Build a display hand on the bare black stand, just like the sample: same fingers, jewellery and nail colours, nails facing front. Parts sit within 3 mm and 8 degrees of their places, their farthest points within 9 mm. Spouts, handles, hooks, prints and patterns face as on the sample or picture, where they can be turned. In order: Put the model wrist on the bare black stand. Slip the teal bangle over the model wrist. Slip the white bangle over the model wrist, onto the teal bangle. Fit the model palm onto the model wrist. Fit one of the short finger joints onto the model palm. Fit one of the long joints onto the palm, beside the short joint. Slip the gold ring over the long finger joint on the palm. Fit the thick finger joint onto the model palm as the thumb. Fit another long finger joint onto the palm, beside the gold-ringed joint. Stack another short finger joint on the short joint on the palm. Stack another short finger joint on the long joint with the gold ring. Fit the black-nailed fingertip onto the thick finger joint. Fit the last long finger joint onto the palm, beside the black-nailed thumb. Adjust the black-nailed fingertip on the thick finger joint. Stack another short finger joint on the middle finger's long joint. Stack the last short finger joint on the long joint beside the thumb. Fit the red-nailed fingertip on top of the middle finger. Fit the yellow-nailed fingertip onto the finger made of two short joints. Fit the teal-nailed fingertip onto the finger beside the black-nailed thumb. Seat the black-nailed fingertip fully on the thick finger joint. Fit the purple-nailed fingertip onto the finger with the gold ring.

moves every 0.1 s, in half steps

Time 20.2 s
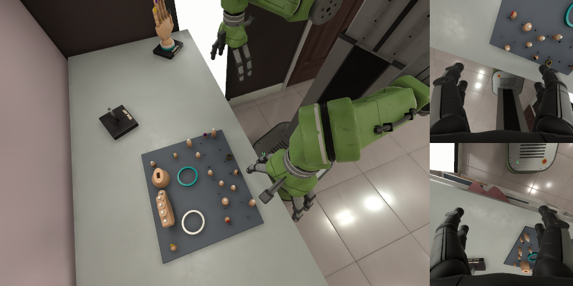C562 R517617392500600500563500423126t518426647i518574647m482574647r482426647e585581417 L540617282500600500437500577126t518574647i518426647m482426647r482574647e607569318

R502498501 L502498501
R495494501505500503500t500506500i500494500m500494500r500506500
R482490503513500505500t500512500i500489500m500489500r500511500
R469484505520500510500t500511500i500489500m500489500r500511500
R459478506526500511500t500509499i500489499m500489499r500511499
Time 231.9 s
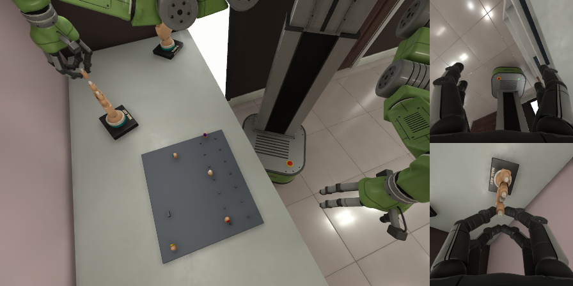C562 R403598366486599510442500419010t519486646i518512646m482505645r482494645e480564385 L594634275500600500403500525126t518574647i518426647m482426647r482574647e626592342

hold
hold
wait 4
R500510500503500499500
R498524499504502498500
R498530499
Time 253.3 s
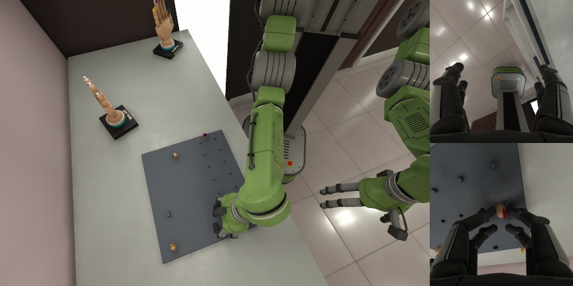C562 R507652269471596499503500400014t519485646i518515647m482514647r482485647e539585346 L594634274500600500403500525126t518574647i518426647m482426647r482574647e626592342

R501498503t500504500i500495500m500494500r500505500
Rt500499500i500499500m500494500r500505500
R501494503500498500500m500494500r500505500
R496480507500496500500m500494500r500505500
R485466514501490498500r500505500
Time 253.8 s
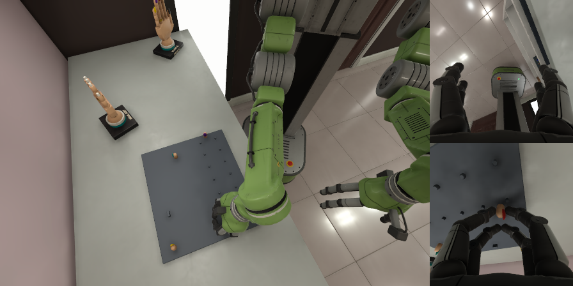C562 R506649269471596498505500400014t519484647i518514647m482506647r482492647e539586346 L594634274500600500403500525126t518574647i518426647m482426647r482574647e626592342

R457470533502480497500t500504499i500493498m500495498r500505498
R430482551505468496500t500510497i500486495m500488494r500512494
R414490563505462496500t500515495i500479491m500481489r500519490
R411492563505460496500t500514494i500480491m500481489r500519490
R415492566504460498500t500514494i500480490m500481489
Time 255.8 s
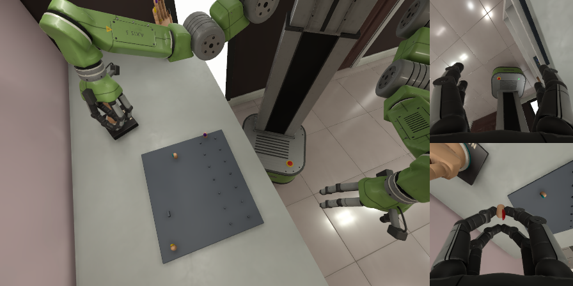C562 R430616333499598478599499488009t519487646i518511646m482504646r482494646e496583380 L594634275500600500403500525126t518574647i518426647m482426647r482574647e626592342

R444436562497460501500
R446432563497460501500
R447430562496462500500
R449430563495462501500
R452432562495462501500
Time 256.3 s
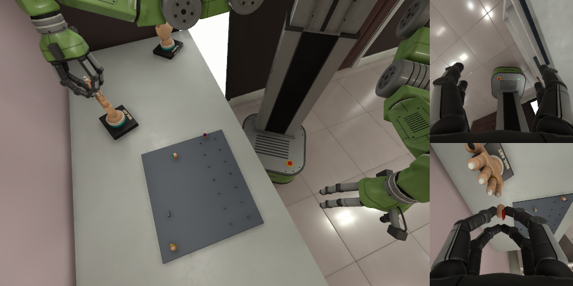C562 R415599350507597475597499523009t519487646i518511646m482504646r482494646e482565387 L594634275500600500403500525126t518574647i518426647m482426647r482574647e626592342

R456436558495464501500
R465452547496470500500
R478472533497480501500
R490492517497490501500
R499504506
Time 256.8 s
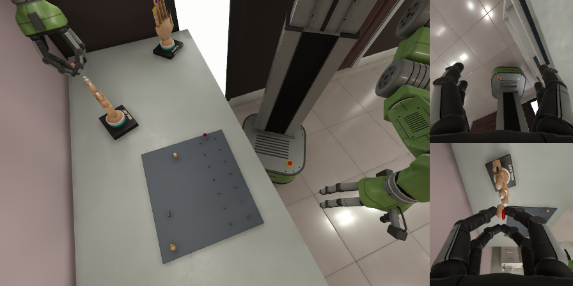C562 R408591358513596474591499542009t519487646i518511646m482504646r482494646e473549392 L594634275500600500403500525126t518574647i518426647m482426647r482574647e626592342

R503504502
hold
hold
hold
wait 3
R506498501
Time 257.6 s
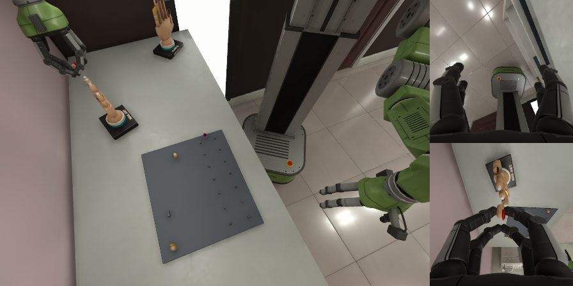C562 R408591358512596474591500541009t519487646i518511646m482504646r482494646e474550392 L594634275500600500403500525126t518574647i518426647m482426647r482574647e626592342

hold
R506496501
hold
hold
hold
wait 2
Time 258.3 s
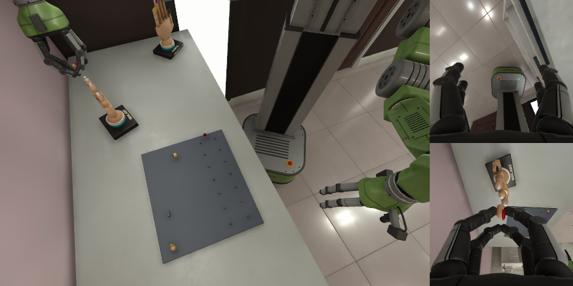C562 R408591358512596474591500541009t519487646i518511646m482504646r482494646e474550392 L594634275500600500403500525126t518574647i518426647m482426647r482574647e626592342

R505508503498498503500
R508520507496498507500
R509528508495498509500
R508526507498498508500
R504524505
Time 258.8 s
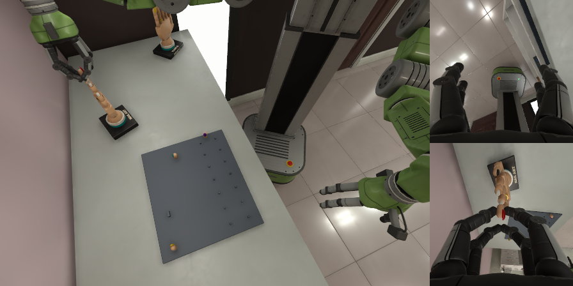C562 R409597359507596472590506543009t519487646i518511646m482504646r482494646e477558393 L594634275500600500403500525126t518574647i518426647m482426647r482574647e626592342

R503520502499500502500
R503514502
R503508502
R503506502
hold
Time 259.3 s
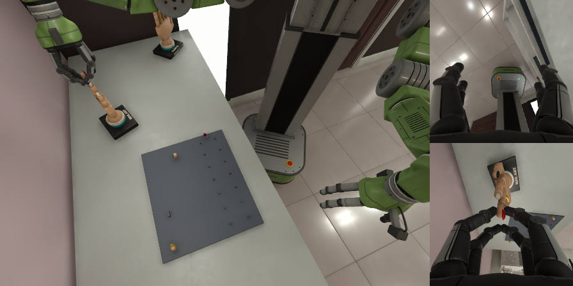C562 R409600359507595471590507543009t519487646i518511646m482504646r482494646e477561394 L594634275500600500403500525126t518574647i518426647m482426647r482574647e626592342

hold
R503506502
hold
R506510501
R506512501
R506514501
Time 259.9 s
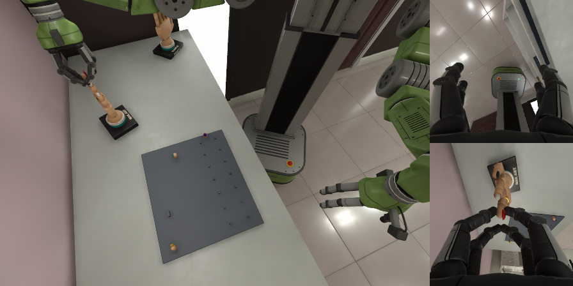C562 R409601359506595471590507543009t519487646i518511646m482504646r482494646e478561394 L594634275500600500403500525126t518574647i518426647m482426647r482574647e626592342

R504514500
R504514500
Rt500514494i500482492
hold
hold
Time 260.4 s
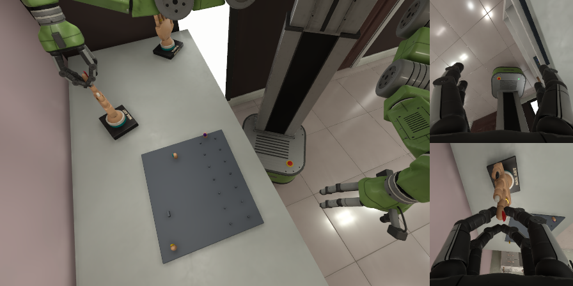C562 R409602359507596471590507543008t519487646i518511646m482504646r482494646e478562394 L594634275500600500403500525126t518574647i518426647m482426647r482574647e626592342

R503504502500504500500
R502506501500510500500
R502506501498514499500
R503506499499512497500
R503508502499508497500
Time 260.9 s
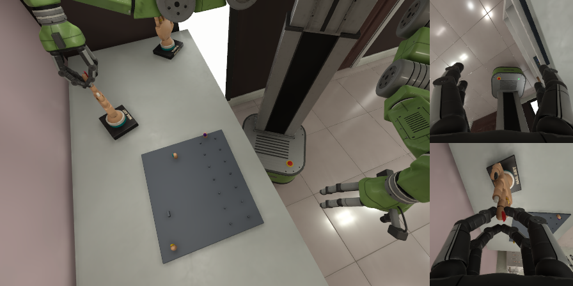C562 R409602359504595470593507536008t519487646i518511646m482504646r482494646e478564394 L594634275500600500403500525126t518574647i518426647m482426647r482574647e626592342

hold
R503506502
R504506500500500500500
hold
hold
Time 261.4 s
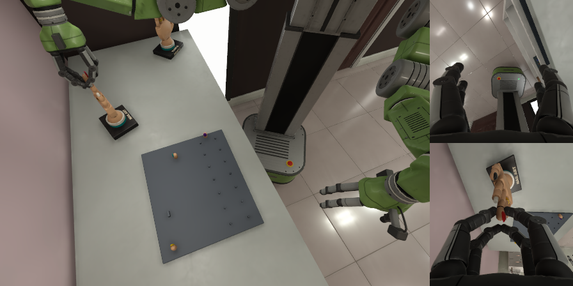C562 R409603359504595470594507534008t519487646i518511646m482504646r482494646e479564394 L594634275500600500403500525126t518574647i518426647m482426647r482574647e626592342

R503504502t500511496i500486495m500486493r500514493
R503502502t500504499i500495499m500495498r500505498
Rt500499500i500501500m500501500r500499500
R504500500t500499500m500501500r500499500
Rt500498500i500501500m500501500r500498500
R503494502t500498500i500502500m500502500r500498500
R503478502t500494500i500506500m500507500r500493500
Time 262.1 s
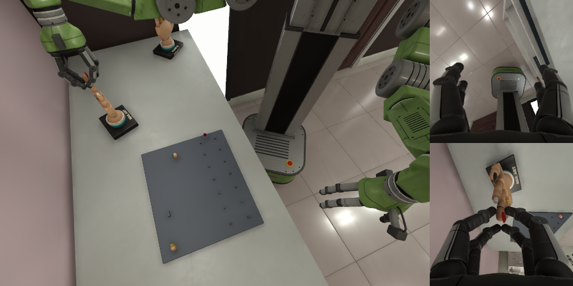C562 R409603359504595470594506534013t519484647i518513647m482507647r482491647e479564394 L594634275500600500403500525126t518574647i518426647m482426647r482574647e626592342

R503462502500498500500m500511500r500491500
R505462503503488499500t500498500i500504500m500510500r500492500
R507470504504476498500t500501500
R507480504503468495500t500502500
R506488506503464495500
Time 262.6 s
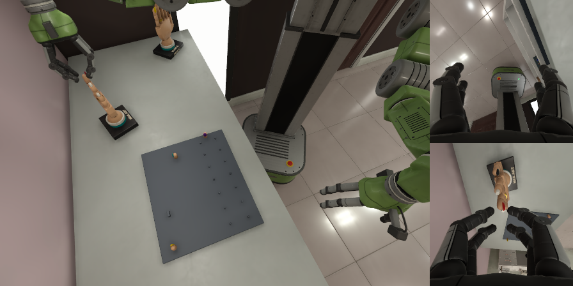C562 R409596359510596473588504548022t519481647i518518647m482518647r482482647e476555393 L594634275500600500403500525126t518574647i518426647m482426647r482574647e626592342

R508492507503464495500r500499500
R509492505502466497500
R507490504501476498500
R505494503501488498500
hold
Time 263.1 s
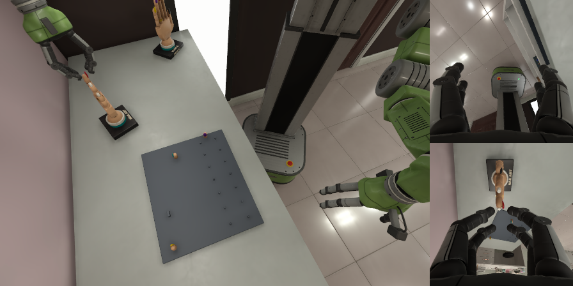C562 R410594360520596479573500568021t519481647i518518647m482518647r482481647e473545391 L594634275500600500403500525126t518574647i518426647m482426647r482574647e626592342

R505498503500498500500
hold
hold
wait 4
R505500503t500505500i500495500m500495500r500505500
hold
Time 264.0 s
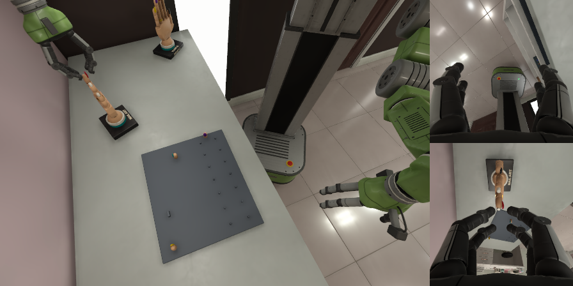C562 R411594360520596479573500569017t519484647i518517647m482516647r482483647e473545391 L594634275500600500403500525126t518574647i518426647m482426647r482574647e626592342

R505502503t500505500i500495500m500495500r500505500
R505502503t500505500i500495500m500495500r500505500
R505504503t500506498i500492497m500492497r500508497
R505504503t500502500i500498500m500498500r500502500
R505510503t500505498i500493497m500493497r500507497
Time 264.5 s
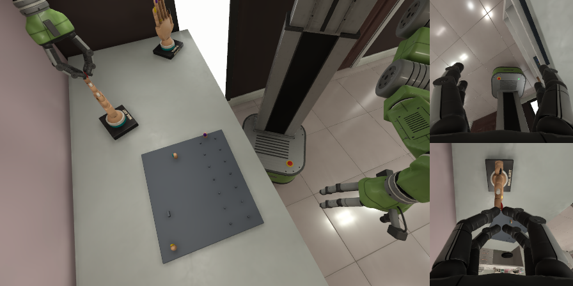C562 R411596360520596479573500569003t519491646i518510646m482509646r482491646e473546392 L594634275500600500403500525126t518574647i518426647m482426647r482574647e626592342

R505514503t500499501i500501501m500502501r500499501
R503514502i500501501
R504514500t500498501
R503516499r500498501
R504518500
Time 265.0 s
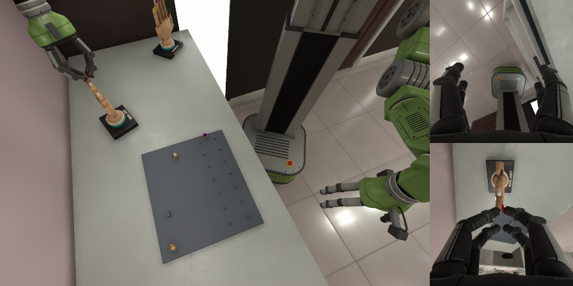C562 R410597360519596479573501569005t518491645i518512647m482510646r482490646e473547391 L594634275500600500403500525126t518574647i518426647m482426647r482574647e626592342

R504516500t500497502i500499500
R506514501
Rt501496503i500498500
Ri500497499
Rt501495503
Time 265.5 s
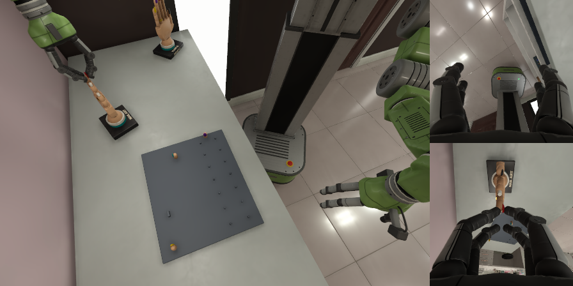C562 R410597360519596479573501569005t518491646i518512647m482510646r482490646e473548391 L594634275500600500403500525126t518574647i518426647m482426647r482574647e626592342

hold
Rt501494503i500496499
hold
Rt501494503
R505512503t501494503i500496498
R505500503
R506484501t501494503
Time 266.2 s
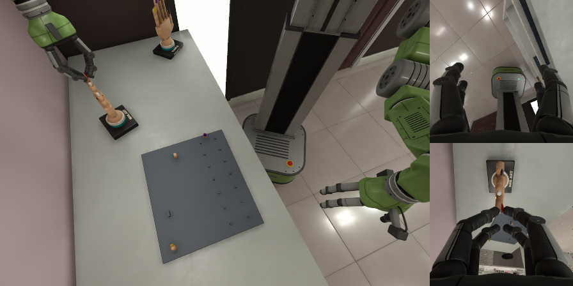C562 R410597360519596479573501569005t518489647i518510647m482510646r482490646e473547391 L594634275500600500403500525126t518574647i518426647m482426647r482574647e626592342

R506474501
R503466502t500499500i500499500
R505476503t500503498i500502501
Rt499504498
R508496502t499504498
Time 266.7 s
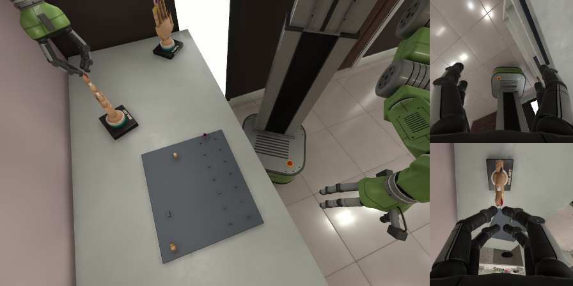C562 R411592360520596479573500569006t519487647i518509646m482510646r482490646e473543391 L594634275500600500403500525126t518574647i518426647m482426647r482574647e626592342

hold
hold
R516502477499496502500t500497500i500504500m500503500r500497500
R532506449499490502500t500492500i500509500m500509500r500491500
R548518424501482503500t500490500i500510500m500510500r500490500
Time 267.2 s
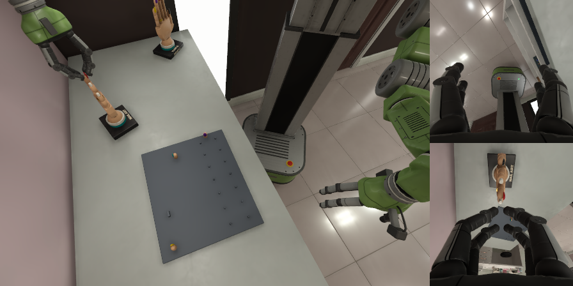C562 R413593355520596479570501571011t518486647i518513646m482513646r482487646e475545389 L594634275500600500403500525126t518574647i518426647m482426647r482574647e626592342

R554530413501478505500
R560540410500474507500
R563544417501472505500
R568548424501472505500
R573552432501474505500
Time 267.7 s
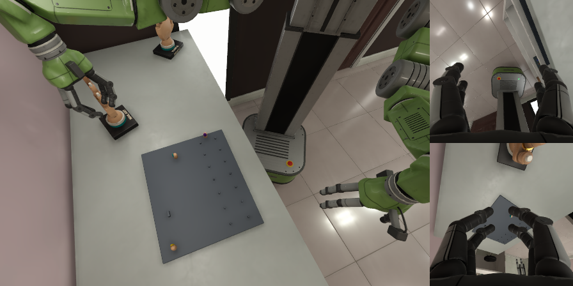C562 R428604332519597486552502585025t518479646i518520647m482521646r482479647e484556376 L594634274500600500403500525126t518574647i518426647m482426647r482574647e626592342

R581552439500474504500
R585552443501474503500
R585552455501474503500
R579550465501476503500
R558536481501482503500
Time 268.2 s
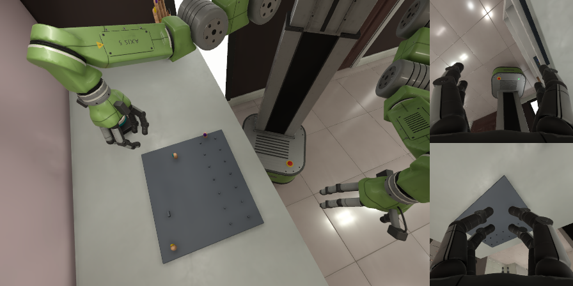C562 R449618318518598491530503595025t518479646i518520647m482521646r482479647e498570370 L594634274500600500403500525126t518574647i518426647m482426647r482574647e626592342

R533520492500490500500
hold
R503502502
hold
R503498502
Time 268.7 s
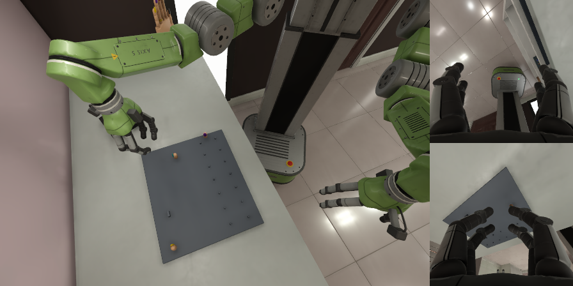C562 R453621317519598492526503596025t518479646i518520647m482521646r482479647e501572370 L594634275500600500403500525126t518574647i518426647m482426647r482574647e626592342

hold
B506501500
B516502500
B528504500
B537505500
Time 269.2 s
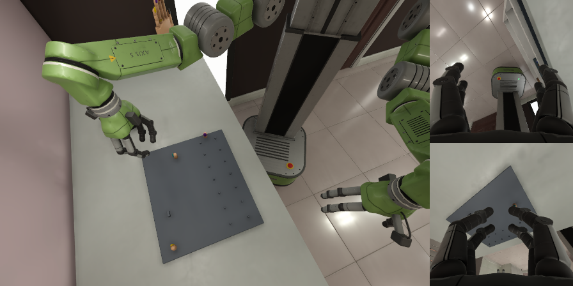C562 R452621313519598491526503596025t518479646i518520647m482521646r482479647e500572364 L593633270500600500403500525126t518574647i518426647m482426647r482574647e625592336

B544506500
B547506500
B547507500
B543506500
B536505500
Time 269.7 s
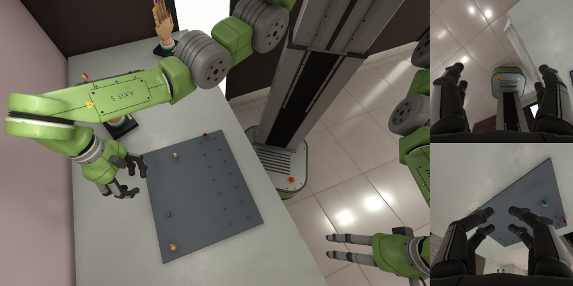C562 R449622287519598492526502596025t518479646i518520647m482521646r482479647e497572340 L590634244500600501403500525126t518574647i518426647m482426647r482574647e622592312

B527504501
B517503500
hold
hold
hold
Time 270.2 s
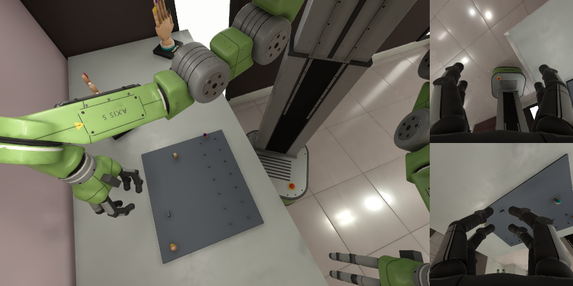C562 R449621279519598492526503596025t518479646i518520647m482521646r482479647e497572333 L590634237500600501403500525126t518574647i518426647m482426647r482574647e622592305

hold
hold
hold
hold
hold
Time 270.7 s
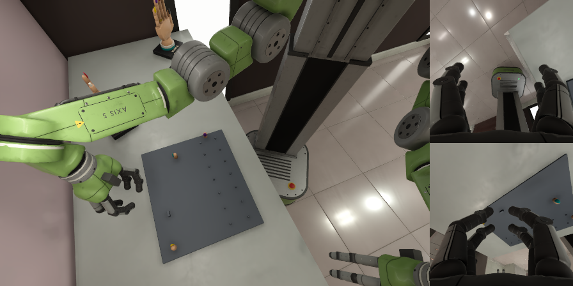C562 R449622279519598492526503596025t518479646i518520647m482521646r482479647e497572332 L590634236500600501403500525126t518574647i518426647m482426647r482574647e621592304

hold
R522504487500494500500
R542514464501486503500
R561524443502480504500
R569528434502476504500
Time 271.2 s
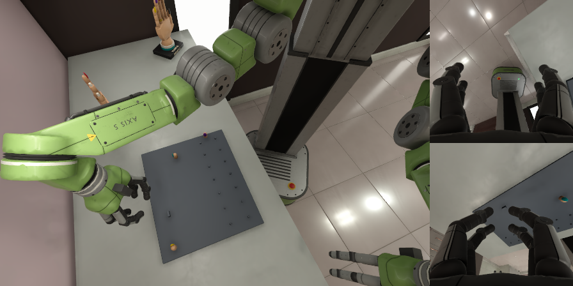C562 R456625273518598495518502598025t518479646i518520647m482521646r482479647e500574329 L590634237500600500403500525126t518574647i518426647m482426647r482574647e621592304

R573532432501474503500
R572534433502474501500
R569538439502476501500
R564538443499478502500
R548538459499482502500
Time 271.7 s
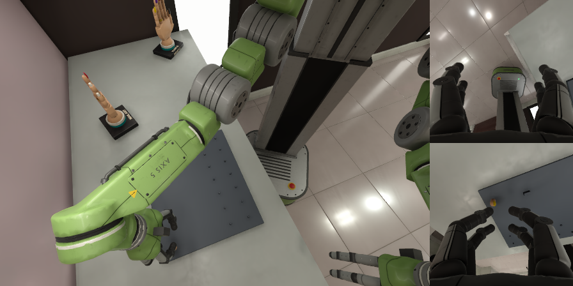C562 R474635255518598501495500600026t518479646i518520647m482521646r482479647e508575318 L590634237500600500403500525126t518574647i518426647m482426647r482574647e621592304

R529534475499488502500
R515524490
R505514499498498499500
R501504503
hold
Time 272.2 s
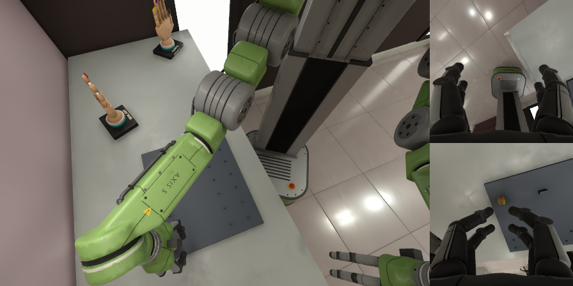C562 R477641251517598502489500599026t518479646i518520647m482521646r482479647e509575315 L590634237500600500403500525126t518574647i518426647m482426647r482574647e621592304

hold
hold
hold
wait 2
R500496504
hold
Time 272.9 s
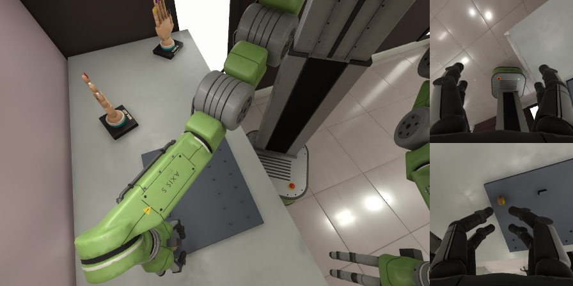C562 R477641252517598502489500599026t518479646i518520647m482521646r482479647e509576315 L590634237500600500403500525126t518574647i518426647m482426647r482574647e621592304

hold
hold
R503516502
R504536500
R504550500502498501500
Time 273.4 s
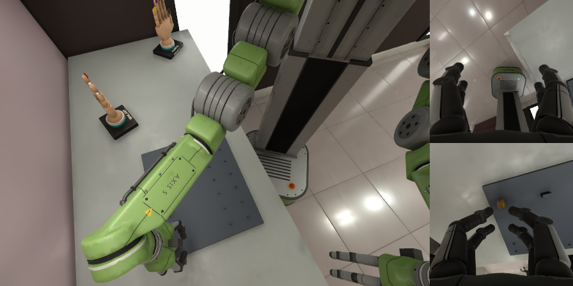C562 R477646251518598502489500599026t518479646i518520647m482521646r482479647e509576315 L590634237500600500403500525126t518574647i518426647m482426647r482574647e621592304

R503548502
R502532501
R502516501
hold
R502498504
